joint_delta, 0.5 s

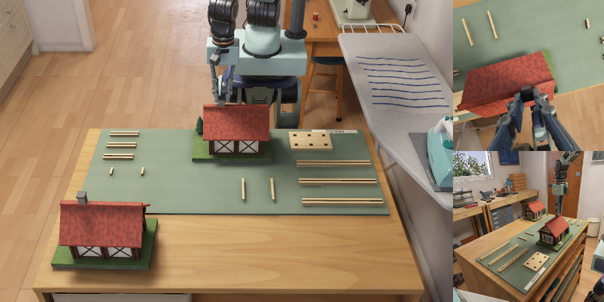R joints 13 8 -8 119 0 51 -22, 397 -138 220, 3 -2 -100, 1 -100 2, 21. Torso joints 435. Base. Camera 1638 -92 1069, -75 -2 -66, -2 100 0

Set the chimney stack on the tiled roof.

R500500500501500498500515 B500500500
